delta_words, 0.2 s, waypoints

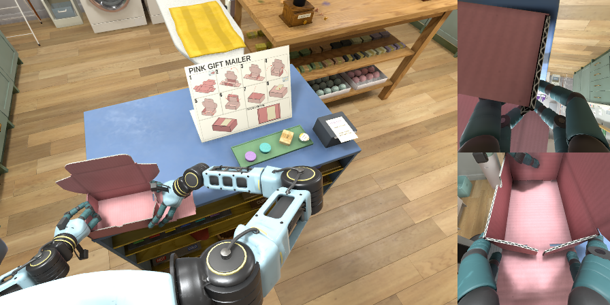R -233 800 318, -70 70 -14, -21 -1 98, 112, tips 20 -69 130, 19 85 121, -19 63 131, -19 -63 131. L -441 764 287, -11 52 85, -96 16 -22, 5, tips 19 9 127, 19 -12 127, -19 -8 131, -19 1 130. Base. Camera 1627, 2 83 56, 100 -2 0

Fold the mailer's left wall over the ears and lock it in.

R down 4 near 1 tipaway 0t499508503i500488507m500498501r500501499 L right 1 down 6 away 1 tipnear 2 tipright 1 close 5t500480489i500522487m500540469r500463469 B500501500
